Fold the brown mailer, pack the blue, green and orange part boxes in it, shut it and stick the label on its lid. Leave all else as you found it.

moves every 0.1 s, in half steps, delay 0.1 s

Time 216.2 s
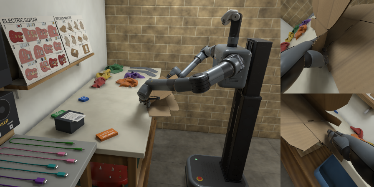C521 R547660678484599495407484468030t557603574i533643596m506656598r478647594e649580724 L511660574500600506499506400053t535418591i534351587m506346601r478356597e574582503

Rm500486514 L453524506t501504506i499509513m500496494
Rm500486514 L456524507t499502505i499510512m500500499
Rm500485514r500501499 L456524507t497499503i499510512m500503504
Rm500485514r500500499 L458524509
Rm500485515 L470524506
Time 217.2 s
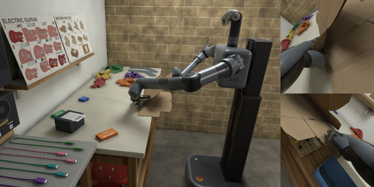C521 R547660678484599495407483468028t557603574i533642597m506654600r478645597e649580724 L499660576500600504498504400052t535418591i534354592m506345599r478356597e569585514

Ri499497504 L498498477i499511512m500506506
Rm500484515 L499488468t499500502m500506507e508472474
R506526500i499497503 L501480461
R506526500i499495505 L501476461498500501500t499499500i501495494m500497498
Ri499495504m500483516 L499476462503498501500t499499500i501490489
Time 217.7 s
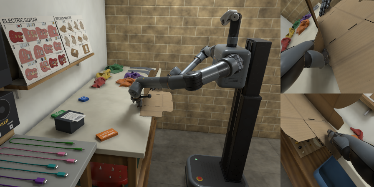C521 R547660677483598495407483467028t557603574i533642597m506654600r478645597e649580724 L499656569500600501499501400046t535420595i533363603m506351606r478356597e571580507

Ri500497503 L499480462506498500500i501490488
Ri500498502 L495482463510496499500t501500501i501492488m500499498
R509526501i500497503m500483516 L487488469515490499500i500496494m500498498
Ri500498502 L477492470518484502500t502500501m500498497
Rm500482516 L473498467518482502500t501500501i500500499m500496495
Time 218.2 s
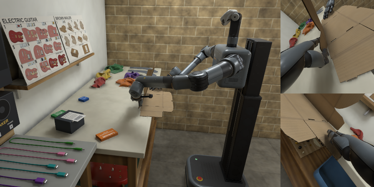C521 R547660677483598495407483467028t557603574i533642597m506654600r478645597e649580724 L498650559499599510506510401053t536419596i534351588m506348602r478356597e576580500

L475504465515484501500t500500501i499504506
L478508463511486500500i499506508
Ri500498503 L480508462508488499500i499505507m500500499
L481506460506490500500m500501501e503502497
Ri500498502m500482517 L485508463504492501500m500502502e503500497
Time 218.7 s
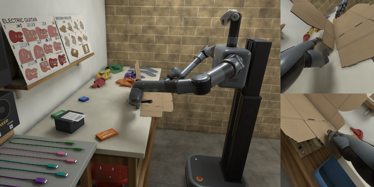C521 R546660677483598495407483467028t557603574i533642597m506653600r478645597e649580724 L493650549496597522519522404052t536419598i533356595m506345599r478356597e578582498

L488506479503494501500i500501501m500502502
Rm500481517 L495506493
hold
hold
hold
hold
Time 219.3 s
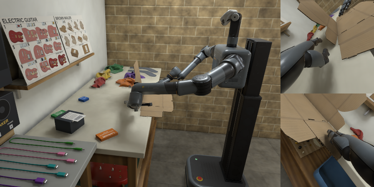C521 R546660677483598495407483467028t557603574i533642597m506653601r478645597e649580724 L491651545494597523522524406051t536419598i533358597m506347601r478356597e578582498

Rm500481517 L497502503
L498502505
Ri500499502
Rm500480517
Ri500499501
Ri500500501
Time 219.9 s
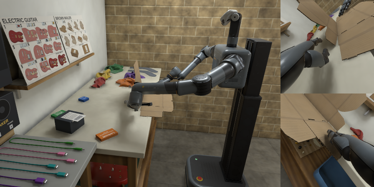C521 R546660677483598495407483467028t557603574i533642597m506653601r478645597e649580724 L492651545494597523522524406051t536419598i533358597m506347601r478356597e578582497

Rm500480518 L488498521496500495500
L475490556487498488500
Ri499500500 L474488582482502485500
L487490589486510490500
L502492589492518494500e470490551
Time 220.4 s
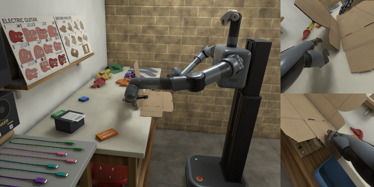C521 R546660677483598495407483467029t557603574i533643596m506654600r478645597e649580724 L488648560503599514521513403051t536419598i533358597m506347601r478356597e570581508

L514494586494522496500e473490548
Rm500479519 L521494582494524496500
L526496572492522496500
Rm500478519 L529492558491520499500
L538488540485518501500t499500501
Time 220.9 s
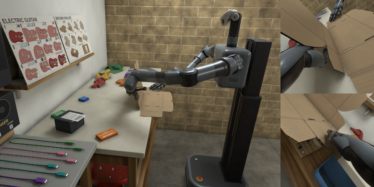C521 R547660677483598495407483467029t557603574i533643596m506654600r478645597e649580724 L495646580508600506500506400051t536419598i533358597m506347601r478356597e565578518

Ri500499500 L542484521479514506500
L545484507474508509500t499500501e506458468
L545486501471504513500t500500501e511452464
Ri500499501m500478519 L542490500469502513500t501500501e510456473
Ri500500501 L541502502469500515500t502500501e505464485
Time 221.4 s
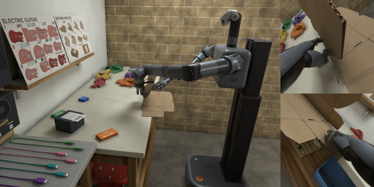C521 R546660677483598495407482467028t557603574i533642596m506653601r478645597e649580724 L507641581498598480494479402051t535420599i533357596m506347601r478356597e567568511

L539516503473502518500t503500501
L535532502478504516500t501500500
L523546505487506511500i500502502
R507528502 L516550503491506505500t499500500i499505507
L510540499i499507509
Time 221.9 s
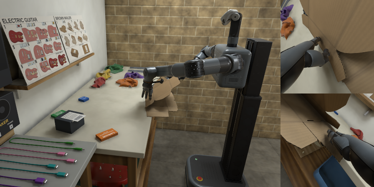C521 R547660677483598495407483467028t557603574i533643597m506653601r478645597e649580724 L515646582485593468497467406054t537420600i534352589m506347601r478356597e569565508

L502526499489504500500i499509511
Ri500500499m500477519 Li499506506
Li501496494
Li501495494
Li501495495m500500501
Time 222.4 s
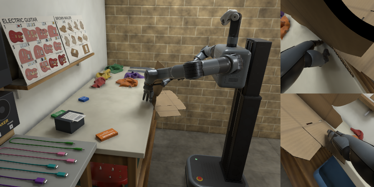C521 R546660677483598495407482466028t557603574i533643596m506653601r478645597e649580724 L515649581484592465496464407050t536420600i533360600m506346600r478356597e568566509

Ri500500501 Li501495494m500502503
L492500501m500503504
L479490495i501496494m500504505
L467482486499498498500i501496494m500505505
L464478477503494497500i500497496m500501500
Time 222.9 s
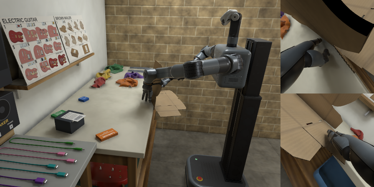C521 R546660677483598495407482466028t557603574i533643596m506653601r478645597e649580724 L512646579485592464496463407051t536420600i533356595m506350605r478356597e568565509

Rm500477520 L472482463509488497500i500498497m500498497
Ri500500499 L485494446515480495500i500499499
L494502436518474491500i500502502e532496448
Ri500499500m500476520 L499504432520472491500i500503504m500499499e537496449
Ri500500501 L502504434520472491500e539498450
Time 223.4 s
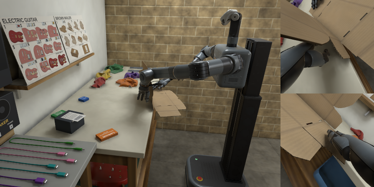C521 R546660677483598495407483466028t557603574i533643596m506654601r478645597e649580724 L509644565496597476513477404052t536420600i534356594m506348602r478356597e575564498

L507506430520474491500i500502502e544496450
L513506425515480495500e550492450
L523506422508486497500e551486454
Ri500500499 L529504422504488499500e553480458
L530502423502490499500
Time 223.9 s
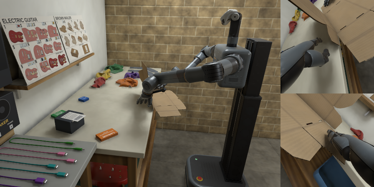C521 R546660677483598495407482466028t557603574i533643597m506653601r478645597e649580724 L515645544503599488530488405051t536420600i533358597m506347601r478356597e589561485

Ri500499500 L536502428502494499500
L543504436502496499500
L557504456499498498500
L570504488497504497500
Ri500501500 L577504508494510496500
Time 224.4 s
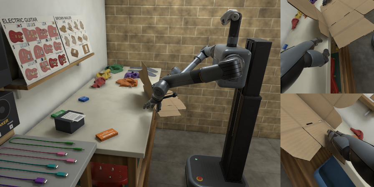C521 R546660677483598495407482466028t557603574i533642596m506653601r478645597e649580724 L530645530503599489532489406051t536420600i533358597m506347601r478356597e604555477

Rm500476519 L581504513494510496500
L580504516495510498500
L581506518493510498500
L562506535492508496500
Rm500476520 L529506562492506496500
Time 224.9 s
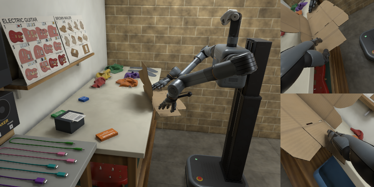C521 R546660677483598495407482466028t557603574i533643596m506653601r478645597e649580724 L552646535503598483523482404051t536420600i533358597m506347601r478356597e615549474

L499508581492502496500
L487508588492500496500e434536517
L482508587495500498500
L480506586497500499500
L479506584
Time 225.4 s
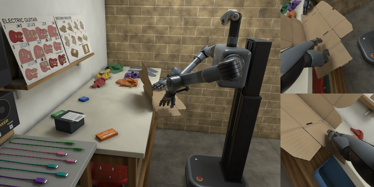C521 R546660677483598495407483466029t557603574i533643596m506653601r478645597e649580724 L550648558506597477522476405051t536420600i533358597m506347601r478356597e598559479

L479506584
L483506566
L490504531
L496502508
hold
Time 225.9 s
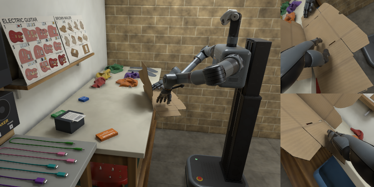C521 R546660677483598495408482466029t557603574i533643596m506653601r478645597e649580724 L547649571506597477522476405051t536420600i533358597m506347601r478356597e588566485

hold
Rm500475521
L494502502
L482502498498502501500
L466504495
L460504495500502500500
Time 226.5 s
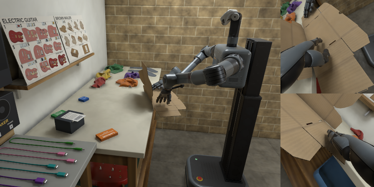C521 R546660677483598495407482466029t557603574i533643596m506653601r478645597e649580724 L545649570505597476521476405051t536420600i533358597m506347601r478356597e587566486

L461504497500504500500
L461502497500506500500
L461500499500506500500e482496515
L460502500499506498500r500499500
L459502498500506500500r500500501
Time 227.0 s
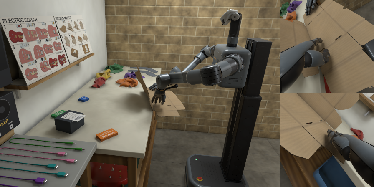C521 R546660677483598495407482466029t557603574i533643596m506653601r478645597e649580724 L535649569504597476516476404051t536420600i533358597m506347601r478356597e583566489

L460502500500506500500r500499500
L460502500500508500500
L460502502500508500500r500496494
L458502502498506501500r500496494
L458500502498506501500
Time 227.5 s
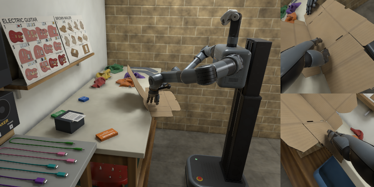C521 R546660677483598495407483466029t557603574i533643596m506653601r478645597e649580724 L525649568502597476509476403051t536420600i533358597m506347601r478356597e579568494

L459500504500506500500r500496494
Rm500474521 L460502506500506500500
L462504505500506500500
L460502506500508500500r500496494
L462502505498506501500
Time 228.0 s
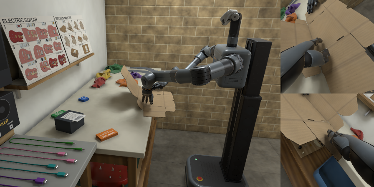C521 R546660677483598495407483466029t557603574i533643596m506653601r478645597e649580724 L515649569500597476502476403051t536420600i533358597m506347601r478354596e574571500

L476502504497502499500r500496494
Lr500496494
L496502501500500500500
Lr500496494
Lr500496494
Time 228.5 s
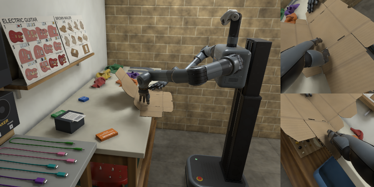C521 R546660677483598495407482466029t557603574i533643596m506653601r478645597e649580724 L511649569500597476499476403051t536420600i533358597m506347601r478352593e572572502

L501504504r500496494
L524504515500496500500r500498497
L547502525500492500500r500502503e509486484
L538502548r501504506
L516502569r501504506
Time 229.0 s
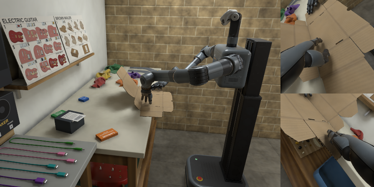C521 R546660677483598495407482467029t557603574i533643596m506653601r478645597e649580724 L518649573500597476503476403051t536420600i533358597m506347601r477350590e573570501

L507504578499500498500r500503504
R510522503 L503502573r500502503
R510492499 L501500544
R514464491 Lr500501501
R525466463501500491500m500477517 L500502500r500500499
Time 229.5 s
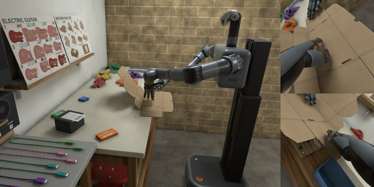C521 R547657677485599495407484467024t557603574i533643596m506644610r478645597e648574725 L520649589501597475503475403051t536420600i533358597m506347601r478354596e569572509

R533482433499500498500m500486508e504500501 Lr500500499
R537492421499500503500m499497502 Lr500501501
R537496419498498505500m499503498
R533496420496498506500m500515490 L498500501
R531496425496500506500m500520485 L496500501
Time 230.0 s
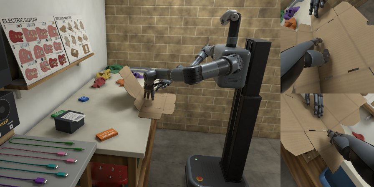C521 R555653658483598494407482467017t558603574i533643596m506631620r478645597e651582723 L520649589501597476503476403051t536420600i533358597m506347601r478355597e569572509

R519498453499500504500m500518485 L486500503
Rm500511489 L476500504r500501501
R500500500m500505494 L470502504
L467502503
L469502503r500500499e489498523
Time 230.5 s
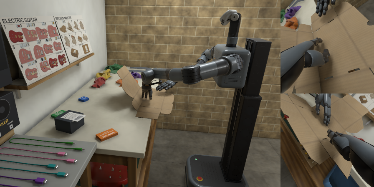C521 R559652650480598494408479467028t557603574i533643596m506652602r478645597e652586722 L514649590501597476502476403051t536420600i533358597m506347601r478356597e567574513

L471500502
L481500500
Lr500500501
Lr500502504
Lr501504506
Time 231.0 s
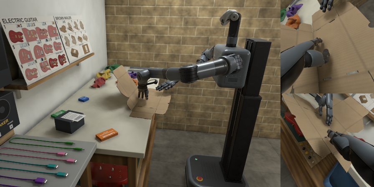C521 R558652650480598493408479467028t557603574i533643596m506653601r478645597e652586722 L509649590501597476502476403051t536420600i533358597m506347601r478356597e565573516

Lr500502503
Lr500498498
L502500499r500496494
L504498499
Lr500496494
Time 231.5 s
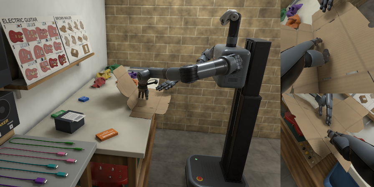C521 R558652650480598493408479467028t557603574i533643596m506653601r478645597e652586722 L510649590501597476503476403051t536420600i533358597m506347601r478356598e566573515

hold
L500500500
hold
R498502488498502501500 L503496486500506500500
R493506462499508503500 L511484454500520500500
R490506442499510504500 L511480424500522500500
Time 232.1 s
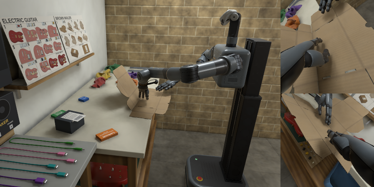C521 R558653647480598493407478470028t557603574i533643596m506653601r478645597e651592721 L511647586499597476496476403051t536420600i533358597m506347601r478355597e567572512

R489506434499512504500e475580466 L502486406500506500500
R487506434499512504500e471576460 L497494397500490500500
R488506436499512504500e473574454 L493496396499486498500
R488506438500510506500e474570450 L493496396499486498500
R487506439498510507500e473562448 L495496398500484500500
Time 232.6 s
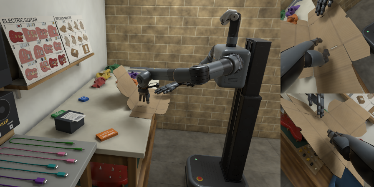C521 R554655629475597495405474480028t557603574i533643596m506653601r478645597e644613709 L510645558500597476500476403051t536420600i533358597m506347601r478355597e577569496

R487508439498508505500 L495496398500484500500
R488508438 L491494399499482498500
R487510439501500502500 L487500416500478500500e524486477
R485510440499500504500 L479504448503472501500
R485510441 L474508475504466501500
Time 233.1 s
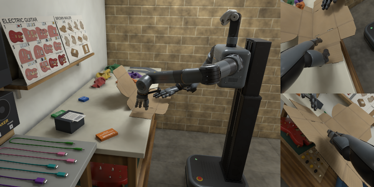C521 R550658612471596495406471484028t557603574i533643596m506653601r478645597e635625695 L507645535504597478520477405051t536420600i533358597m506347601r478355597e585566488

R486512443499500503500e470522453 L473510489505462502500
R489516451e476516462 L472514493505462502500
R494522470 L474518492505464502500
R498526488 L482528496505472502500
R501528497 L491536499503486501500
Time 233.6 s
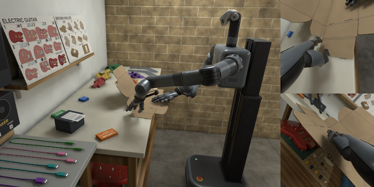C521 R547663602470595495406470485028t557603574i533643596m506653601r478645597e631630686 L500650532509598485551482416051t536420600i533358597m506347601r478355597e584568488

R502522499 L504534499
R501514502i500499501 L520516495500498500500
Ri500499501m500498503 L528502494500496500500
R501508502501500497500r500499501 L531502493500494500500m500502502
Rm500497504 L531504491500492500500m500504504
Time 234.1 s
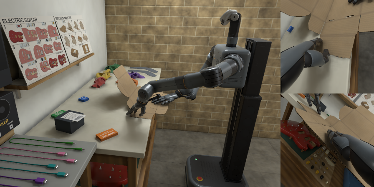C521 R547665602468595495407468485030t557603574i533644595m506655599r478646595e632630685 L505654532509599486556483419052t536420600i533358597m506345599r478355597e588568486

Ri500499501m500498503 L531504491499490498500m500506507
R499508503501498496500r500498502 L513498495502494499500m500508509
R499510504501496496500i500498502r500497503 L477490502508502504500
R498512505501496496500i500497503m500497504 L449488506513508506500m500507507
R498516507501494496500m500496504r500497504 L441492508519514510500m500499500e475522520
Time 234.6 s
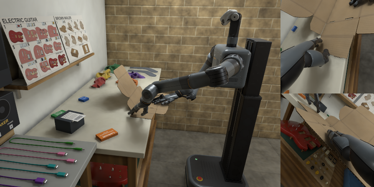C521 R547666602468594494407467483030t557603574i534644595m506655599r478645595e632630686 L504652531507599492557490419048t536420600i533358597m506353608r478355597e589568485

R500518506501494496500e497492514 L443498508522516513500m500495495e476528521
R500518506502494493500e496486512 L445498507522516515500m500495494
R501520508501494491500m500494506r501496505 L447502506522516515500m500496494
R501524508501494491500 L445502507522516515500m500495494
R500524506501494491500 L456502507519512512500
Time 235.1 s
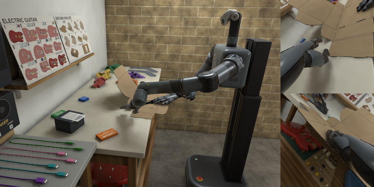C521 R547666603466594492409465478031t557603574i534645593m506656597r478647594e632628689 L488651534493599514543516411050t536420600i533358597m506349604r478355597e581579493

Rm500491510 L478502504m500495494
Rm500490511 L494502500
Ri499494508r501494506 L497500499500500500500
Ri499495506m500489512r501494507 Lm500500499
Ri499494507r501493508 Lm500501501
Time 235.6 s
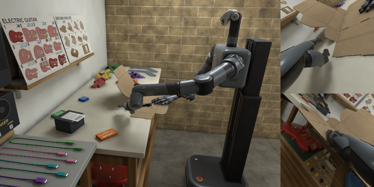C521 R547666603465593491410464477031t557603574i534645594m506655598r478646594e633628690 L486651535491598519541521411052t536420600i533358597m506344599r478355597e580581496

Ri499494507m500489512r501492508 Lm500502502
Ri499493508m500489512r501492508 Lm500502502
Ri499493508m500491510r501492508 L496502499
Ri499493508m500490511r501492508
Rr501492508
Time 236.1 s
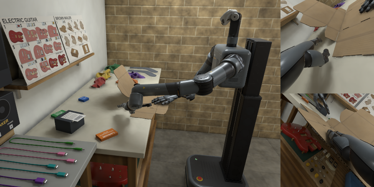C521 R546666603465593491410464477029t557603574i533643596m506654600r478644596e633628690 L486651535491598519541521411051t536420600i533358597m506347601r478355596e579582496

Ri499493508m500489511r501492509 L498502501
Ri499493507m500489511r501492509
hold
R510526503m500489511 B501500500
R516526503 B504500500
R520526501m500489512 B508500500
R526526501i499493507 B510500500
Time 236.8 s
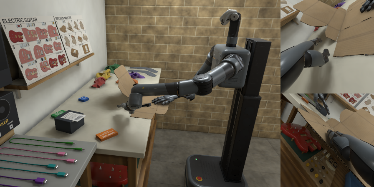C521 R547666603465593491410464477028t557603574i533643596m506653601r478644597e632628690 L484651535491598519541521411051t536420600i533358597m506347601r478355596e578582496

R528526501 B512500500
R530526500m500490511 B513500500
R532526501m500490510r501493507 B514500500
R530526500 B513500500
R526526501m500489511 B511500500
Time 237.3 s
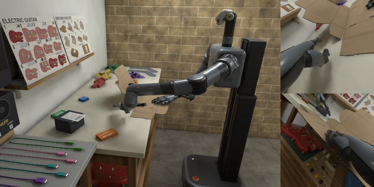C521 R546666603464593491410463477028t557603574i533642597m506653602r478644598e630629692 L477652536491598519541521411051t536420600i533358597m506347601r478355596e571582497

R522526503i499494507m500490510 B509500501
R516526503 B506500501
R510526503r501494506 B503500500
Ri499494506
Ri499495506m500490509
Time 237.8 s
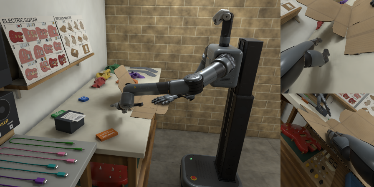C521 R547666603464593491410463476028t557603574i533642597m506653601r478644597e629629692 L474651536491598519541521411051t536420600i533358597m506347601r478355596e568582497

hold
Ri499495505m500489510
Ri499491509r501494507
Ri499491508m500489511
Ri499495505m500488511
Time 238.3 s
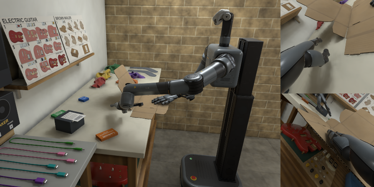C521 R546666603464593491410463476028t557603574i533642597m506653601r478644597e629629692 L474651536491598519541521411051t536420600i533358597m506347601r478355596e568582497

Ri499495505m500488511r501494506
Rm500488512r501495505
R498502501500500500500i499495505 L498502501
L495510527502506495500
L493518562503512490500
Ri500498502m500493507 L496520582503516490500
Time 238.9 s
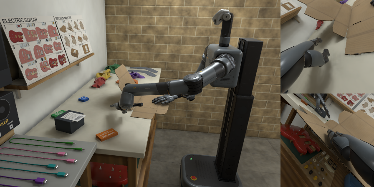C521 R546665603461592491411460477024t557603574i533639600m506649606r479640601e630629692 L474653540494598520539521410051t536420600i533358597m506347601r478355596e564584502

R501508502i500499501m500493506 L503516586503516490500
Rm500494506r500500501 L513508584504518492500
Ri500500499m500495505r500501500 L524504579504522492500r500498497e479502537
Ri500501499m500496504r500499500 L534494560504526494500
Rr500500499 L545484537503528497500
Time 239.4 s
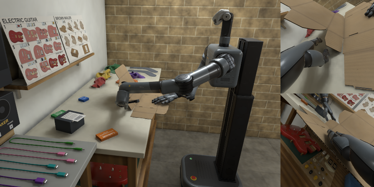C521 R546665603462592490411461477025t557603574i533639600m506649605r478641601e630629692 L478655563506597523523521405051t536420600i533358597m506347601r478355596e558586513

Ri500501499m500496504 L543472514494530500500
Ri500503497m500496503r500502498 L535462496484528504500t499500501
Rm500497503 L531460497477524506500
Rm500498502r500502498 L531468504471520508500t499500501i500499499
Rm500497503 L532474518467516510500t500500501i500499500
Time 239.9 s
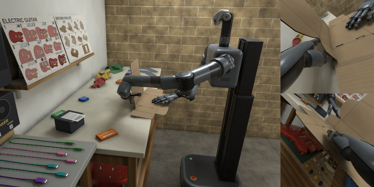C521 R546665603462592490411461477027t557603574i533642597m506651603r478643598e630629692 L488647565508599508497509400052t535420602i533358597m506347601r478355597e560578507

Rm500498503r500501499 L536478530468514511500e502454487
Rm500498503 L541482536469510513500t502500500
Rm500497503 L543488538467506516500t503500500i500501501
Rm500498502 L544500533469506520500t504500500i500497496
Rm500498502 L546514526472506523500t503500500i501496494
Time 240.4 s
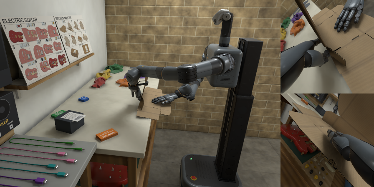C521 R546666603463592490411462476028t557603574i533642596m506653602r478645597e629629692 L498641572494597477489477403053t537422604i533357597m506347601r478355597e560568504

Rm500497503 L537532514480506520500
L527546505488506515500t498500501i500497495
L517542500494506508500i500501501
Li499507509
Lt499500500
